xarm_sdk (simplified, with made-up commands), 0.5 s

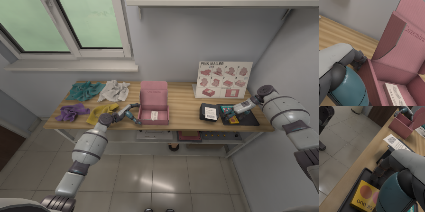R 643 -535 790, -1 -1 -100, -8 100 -1, 86, tips 21 4 153, 30 111 155, 5 111 155. L 664 148 797, 2 -89 -46, -100 -2 0, 119, tips 21 20 147, 30 -136 150, 6 -131 154. Base. Head 1 50. Camera 143 2 1513, 64 1 -77, 2 -100 0
right.set_servo_cartesian([643.4, -534.8, 790.3, -179.6, -0.5, -175.7])
right.set_gripper_position(616)
right.move_thumb(21.0, 4.4, 153.3)
right.move_index(29.9, 111.2, 154.7)
right.move_middle(5.5, 110.9, 154.9)
left.set_servo_cartesian([663.8, 148.1, 797.4, -179.9, -62.3, -88.9])
left.set_gripper_position(850)
left.move_thumb(21.4, 20.1, 146.9)
left.move_index(30.0, -136.1, 149.8)
left.move_middle(6.3, -130.5, 153.8)
base.move(0.0, 0.0, 0.0)
head.move(1.1, 50.0)

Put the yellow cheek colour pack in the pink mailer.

right.set_servo_cartesian([643.6, -534.5, 785.7, -179.6, -0.5, -175.7])
right.set_gripper_position(619)
right.move_thumb(21.1, 3.9, 153.4)
right.move_index(29.9, 111.4, 154.7)
right.move_middle(5.5, 111.1, 154.9)
left.set_servo_cartesian([663.9, 148.0, 797.1, -179.9, -62.2, -88.9])
left.set_gripper_position(845)
left.move_thumb(19.8, 11.3, 148.9)
left.move_index(29.6, -123.6, 154.0)
left.move_middle(5.4, -123.1, 154.6)
